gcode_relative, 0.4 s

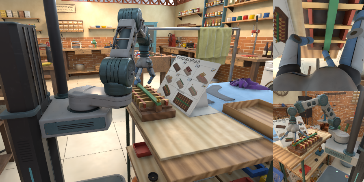R 421 298 903, 0 0 -100, -76 65 0, 48, tips 0 -35 157, 124 0 138, 0 32 157, -124 0 138. Base. Camera 123 -736 1187, 22 92 -31, 97 -23 -1

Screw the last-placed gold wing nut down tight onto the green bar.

G91 G1 X-24.3 Y17.4 Z-0.3 A-0.2 B-0.3 C-1.2 S48.6
M100 (middle) 0.0 1.7 -0.1
M100 (base) 0.1 0.0 0.0
